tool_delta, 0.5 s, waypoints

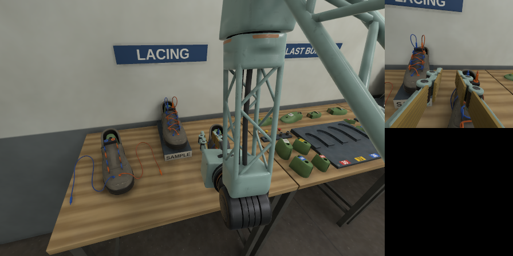R 78 411 539, -12 21 97, 99 7 11, 34. Camera 585, 2 56 83, 100 -3 0

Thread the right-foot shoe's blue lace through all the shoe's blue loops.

R483308470522440502500
